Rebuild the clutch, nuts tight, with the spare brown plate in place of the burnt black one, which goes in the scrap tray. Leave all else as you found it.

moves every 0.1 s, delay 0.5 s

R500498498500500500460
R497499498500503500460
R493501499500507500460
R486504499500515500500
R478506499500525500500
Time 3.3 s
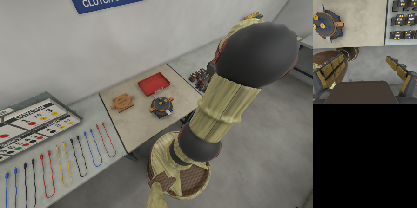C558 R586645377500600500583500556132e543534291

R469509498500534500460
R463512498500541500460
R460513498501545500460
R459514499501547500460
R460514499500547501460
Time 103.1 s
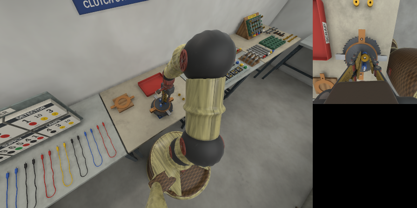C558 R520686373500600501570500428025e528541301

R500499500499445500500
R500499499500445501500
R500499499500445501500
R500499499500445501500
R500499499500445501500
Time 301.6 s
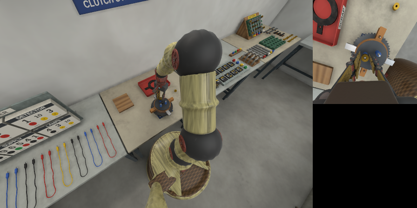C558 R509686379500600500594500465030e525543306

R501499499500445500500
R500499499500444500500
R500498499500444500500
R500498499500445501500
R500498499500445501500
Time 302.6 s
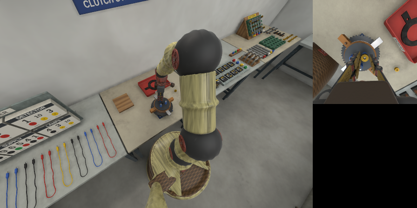C558 R509685379500600500499500600030e525543306

R501498499500448500500
R501499499501467500500
R500499499
R500499499500498500500
R500498499
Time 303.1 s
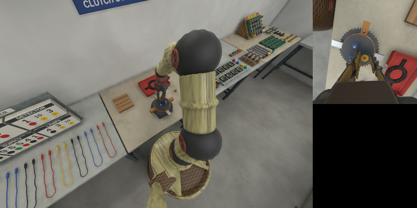C558 R509685379500600499414500551030e525543306

hold
R501498499500501500489
R501499499500502500500
R500499499500504500500
R500499499500509500500
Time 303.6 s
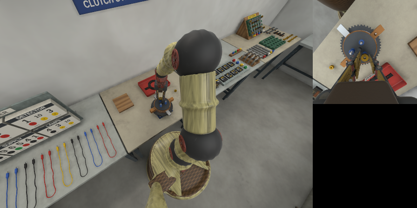C558 R509686379500600500401500513030e525543306

R500498499500516500500
R501498499500532500500
R501498499501547500500
R500498499501554500500
R500498499500555500490
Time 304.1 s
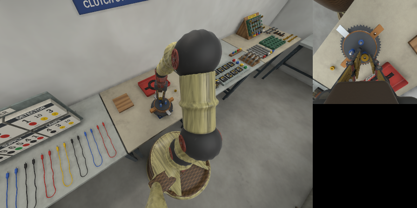C558 R509686379500600500402501520026e524543306

R500498499500555500500
R500498499500556500500
R500498499500556500500
R500498499500556500500
R500498499500555500500
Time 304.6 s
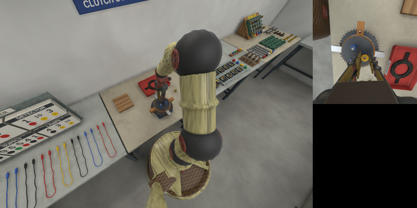C558 R509686379500600500447500585025e524543306

R500498499500555500500
R500498499500556500500
R500498499500556500500
R500498500500555500500
R500498500500555499500
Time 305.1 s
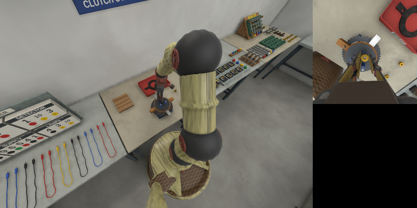C558 R509686379500600500545500589025e525543306

R500498500500556499500
R500498500500556499500
R500498500501556499500
R500498500501555499500
R500498500500555499500
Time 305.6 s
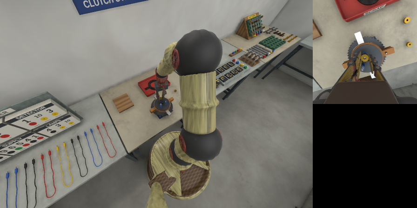C558 R509686379500600500600500508025e525543306

R500498500500556500500
R501498500500556500500
R501498500500555499500
R501498500500555499500
R501498500500556500500
